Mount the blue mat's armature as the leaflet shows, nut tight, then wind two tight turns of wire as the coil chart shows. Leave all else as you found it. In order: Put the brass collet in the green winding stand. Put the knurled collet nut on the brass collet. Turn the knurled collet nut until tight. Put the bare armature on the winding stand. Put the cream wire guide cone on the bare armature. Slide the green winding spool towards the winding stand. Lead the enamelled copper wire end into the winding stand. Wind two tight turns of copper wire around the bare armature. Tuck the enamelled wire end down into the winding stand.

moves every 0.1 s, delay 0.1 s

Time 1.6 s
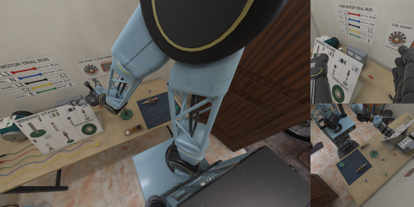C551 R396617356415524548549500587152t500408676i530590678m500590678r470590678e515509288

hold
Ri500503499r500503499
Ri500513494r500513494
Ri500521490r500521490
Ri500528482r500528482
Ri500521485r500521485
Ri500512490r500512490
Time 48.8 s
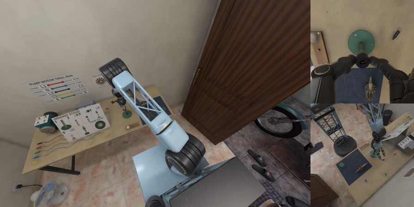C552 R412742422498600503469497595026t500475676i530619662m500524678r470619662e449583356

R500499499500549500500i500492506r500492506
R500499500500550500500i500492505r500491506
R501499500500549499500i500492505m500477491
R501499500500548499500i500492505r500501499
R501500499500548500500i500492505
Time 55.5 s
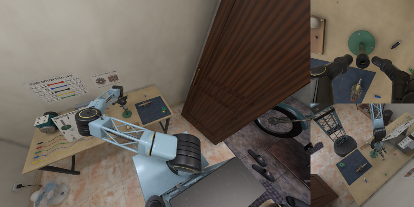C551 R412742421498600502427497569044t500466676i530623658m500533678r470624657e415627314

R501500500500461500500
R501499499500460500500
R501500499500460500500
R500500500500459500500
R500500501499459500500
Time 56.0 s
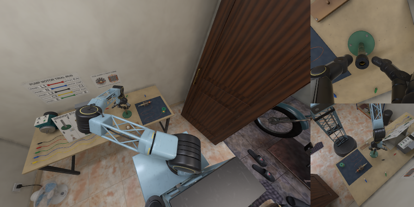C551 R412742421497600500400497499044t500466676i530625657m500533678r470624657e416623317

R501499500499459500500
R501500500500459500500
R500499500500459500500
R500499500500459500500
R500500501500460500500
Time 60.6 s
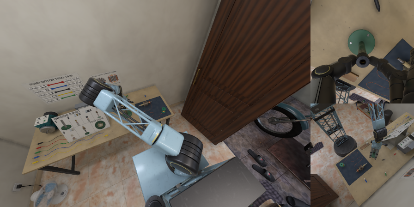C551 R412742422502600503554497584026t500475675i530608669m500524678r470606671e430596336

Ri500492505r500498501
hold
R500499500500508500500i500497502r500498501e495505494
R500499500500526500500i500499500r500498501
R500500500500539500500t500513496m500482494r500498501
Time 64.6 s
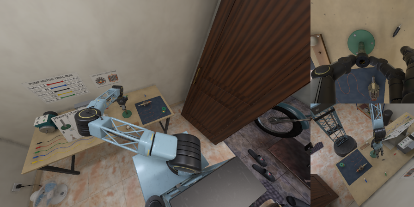C552 R412741422499600503474497596025t500475675i530595676m500523677r470596676e415627313

hold
R500500500500500500500
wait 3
R500500500500500500500
hold
hold
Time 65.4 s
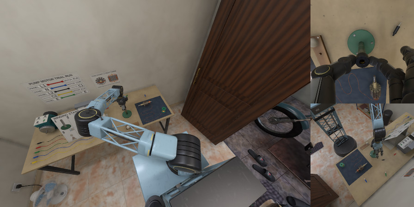C551 R412741422499600503475497597025t500475675i530595676m500523677r470596676e415627313

hold
Rt500523491m500469486r500499501
Rt500510497m500485495r500499500
R499499499499499500500t500499500m500499500r500500499
Rm500501500r500501500
R499500499500499500500t500499500r500501500
hold
Rt500498500m500501500
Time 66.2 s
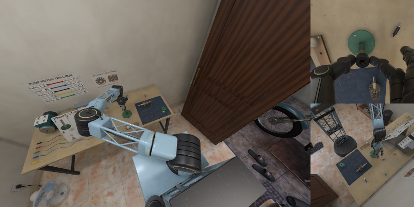C551 R412741422499600503473497596030t500473676i530595676m500526678r470596676e415627313

Rt500494500i500505497m500504500r500505497
Rt500493500i500516491m500507500r500516491
Rt500494500i500520488r500522487
Ri500520488m500504500r500519488
Rt500498500i500516489m500501500r500514490
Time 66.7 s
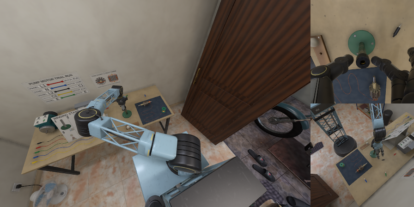C551 R412741422499600503473497596043t500466676i530613666m500533678r470616664e415627313

Rr500507494
Ri500505495
Ri500503497r500503497
R500499501500488500500r500502498
R500499500500472500500
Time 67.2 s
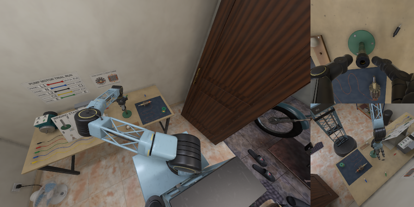C551 R412741422499600503467497594044t500466676i530624657m500533678r470624658e415627314

R500500500500463500500
R500500500500461500500
R500499500500460500500
R500499500500459500500e501498503
R500500500500459500500
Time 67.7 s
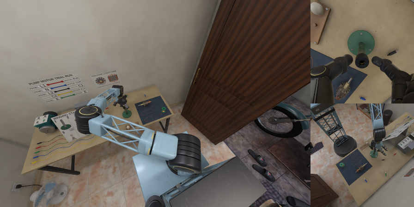C552 R412741422497600502412497547044t500466676i530624657m500533678r470624657e415624316

R500500500500460500500
R500500500500460500500
R501500500500459500500
R502500500499458500500e510473518
R501500500499457500500e519453531
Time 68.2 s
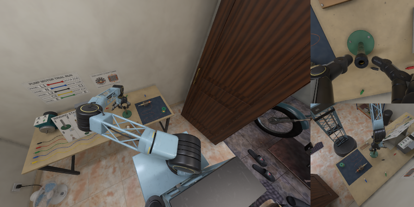C551 R412741422497600499404497472044t500466676i530624657m500533678r470624657e418618321

R501498501500456500500e526446538
R500498500500455500500e529452538
R498497500500468500500e521470525
R499498500500486500500
hold
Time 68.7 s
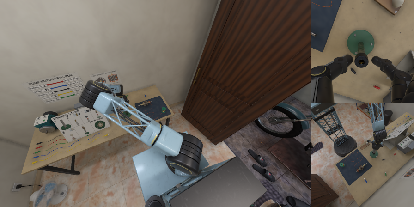C552 R412740421499600498440497420044t500466676i530625657m500533678r470624657e428598335

hold
R501500501t500501500m500499500
R501500502t500505500m500495500
hold
Rt500505500m500495500
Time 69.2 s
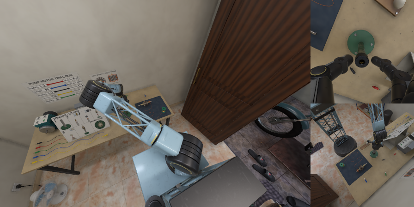C551 R412740422499600497439497420038t500468676i530625657m500530678r470624657e429599335

Rt500505500m500495500
Rt500505500m500495500
Rt500505500m500495500
Rt500500499m500495500
Rt500505498i500499501m500492497r500499501
Rt500514495i500494505m500479492r500494505
R500500500500503500500t500524491i500493506m500467484r500493506
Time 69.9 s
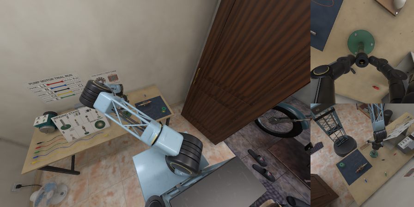C551 R412740422499600497439497421028t500472676i530624657m500523678r470624657e428599335

R500500500500519500500t500526490i500492506m500465483r500492506e493508492
R500500500500535500500i500492506m500465483r500492506e487516485
R500500500500542500500i500492506r500492506e481527476
R500500500500543500500i500492505m500464483r500492505e477539468
R500499500500536500500i500492505r500492505e482534473
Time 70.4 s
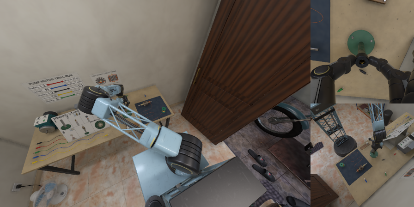C552 R412741422497600498408497461025t500474675i530613666m500523678r470613667e421610325

R499499500501519500500i500492505r500492505
R500500500i500492505r500492505
R500499500500500500500i500492505r500492505
Ri500492504r500493504
hold
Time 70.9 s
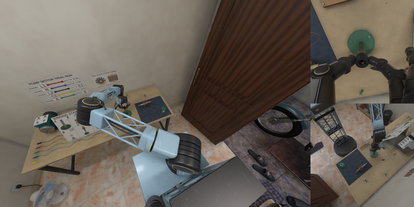C551 R412741422497600499401497486025t500474675i530601674m500523678r470601674e419615322

R500499500500503500500
R500500500500510500500i500497501
R500499500500516500500
R500499500500518500500
R500500500500518500500
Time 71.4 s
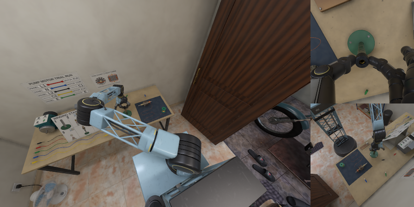C552 R412741422497600500400497502025t500474675i530595676m500523678r470598675e418615322

R500499500500518500500
R500499500500518500500
R500500500500519500500
R500499500500519500500
R500499500500519500500
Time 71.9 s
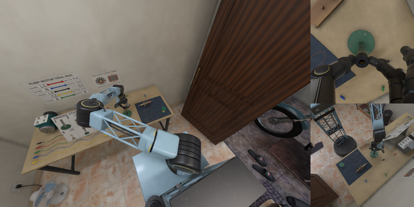C551 R412741422497600501407497536025t500474675i530595676m500523678r470598675e418617320

R500500500500518500500
R500500500500518500500
R500499500500519500500
R500499500500519500500
R500500500500519500500
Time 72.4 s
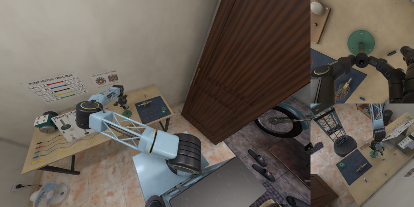C552 R412741422497600501425497566024t500474675i530595676m500522677r470598675e417618319

R500500500500519500500
R500500500500517500500
R500500500500512500500
R500500500500508500500
R500500500500499500500
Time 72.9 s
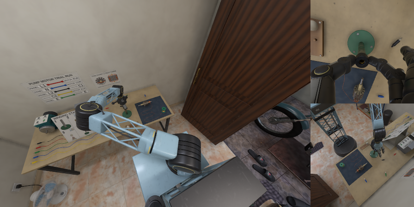C551 R412741422498600502445497584024t500474675i530595676m500522677r470598675e417620318

hold
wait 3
Rt500522492m500470489r500499500
Rt500511498m500482494r500498500
Rt500488507i500498501m500502502r500497501
Rt500455507i500497502m500543506r500496502
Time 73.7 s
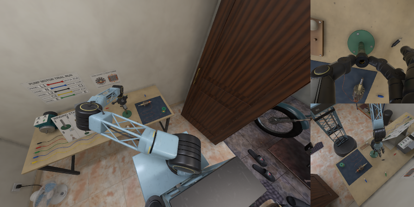C551 R412741422498600502443497582025t500474676i530595676m500522678r470596676e417619318

Rt500442502i500496502m500563501r500495502
Rt500448496m500552500
Rt500466493m500528496
Rm500516495
Rt500490497m500511497
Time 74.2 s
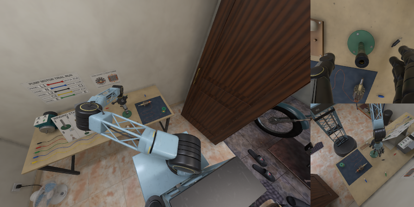C551 R412741422498600502444497583142t500415679i530591678m500581681r470590678e417620318

R501498500t500496497i500498500m500505497r500498500
R502486501500501500500t500501498i500495500m500497499r500495500
R504474502500503501500t500506499i500492500m500492500r500492500
R509474505501512506500t500509500i500490500m500490500r500490500
R515484507502521510500t500510500i500490500m500489500r500490500
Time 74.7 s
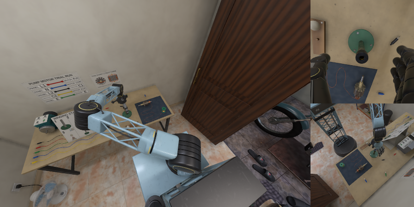C551 R413734423496600503447496585146t500413676i530584678m500583679r470584678e417613317

R519492509502526512500t500510500i500489500m500489500r500489500
R519495509502528513500i500489500m500490500r500489500
R519496509503528513500t500506500i500489500m500490500r500489500
R520497509503527513500t500506500i500489500m500489500r500489500e505487505
R520497509502527513500t500507500i500489500m500489500r500489500
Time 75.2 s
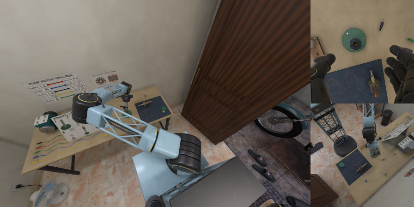C552 R422730428477596514497485599118t500425677i530567678m500567679r470567678e421603321

R519497509502528513500t500508499i500489500m500489500r500489500
R519496509503528513500t500509499i500489500m500490500r500489500e505488504
R519497508503527512500t500509499i500496500m500496500r500495500e504491503
R518498508503527512500t500509500i500495500m500496500r500496500e504491503
R519499509503527513500t500510500r500498500e512480512
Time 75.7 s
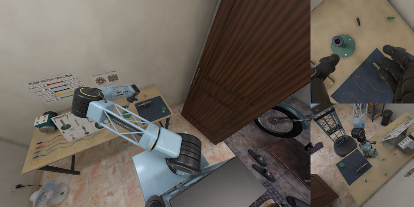C551 R432728433467588533549487586094t500436676i530554678m500554678r470553678e424597324

R520501509503527513500t500501500i500498500e521469522
R519500509502528513500t500508500i500494499m500494499r500493499e526466526
R518501508499528511500t500501500i500499500m500499500r500499500e531466529
R517503508496527510500t500504500e536467533
R518503509493527509500t500503500e537472533
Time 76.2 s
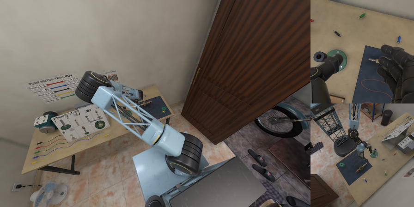C551 R442728438470580551587502549082t500444676i530550678m500549678r470549678e439580339

R519504509490527509500e535477530
R518505509489527509500t500502500i500501500m500501500
R517506510489526508500
R517506509490524507500
R516505508491522507500
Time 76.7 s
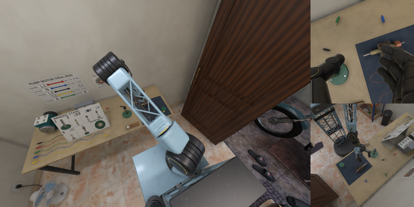C552 R452732443482585549598522498082t500446676i530551678m500551678r470551678e457571355

R515507507490521507500
R516507508490522508500
R517507509490523508500
R517508509490524508500
R518509510489525509500
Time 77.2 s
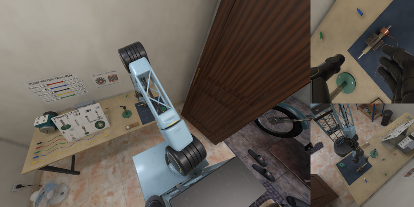C552 R460736447489591540584530454082t500446676i530551678m500551678r470551678e481569372

R520510510489526509500
R520511510489526509500e533511521
R516513509489524509500e524514518
R513517509491522508500
R508526510494514505500
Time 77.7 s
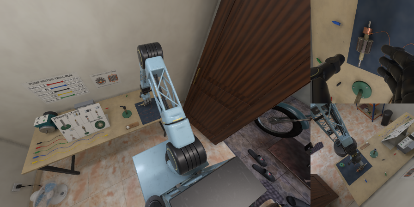C551 R470742452490596526549528417082t500446676i530551678m500551678r470551678e495575383

R502530509498505502500e498528513
R499520505e495519507
hold
hold
hold
